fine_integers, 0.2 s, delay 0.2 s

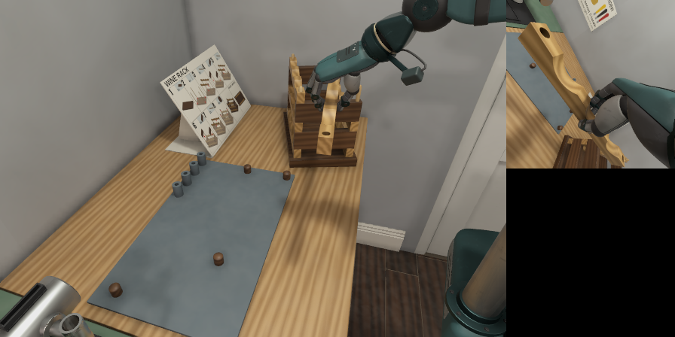R 124 496 1114, 31 14 -94, -28 96 5, 18, tips 15 29 124, 21 62 125, 4 63 125. Base. Camera -467 340 1403, 69 40 -60, 48 -88 -3
12372,49624,111425,-3795,27765,1319,1823,1510,2925,12427,2065,6233,12544,411,6263,12507,0,0,0

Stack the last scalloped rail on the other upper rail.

12423,49623,111458,-3789,27770,1319,378,1774,5325,11572,2002,4649,11982,447,5392,12137,12114,258,445
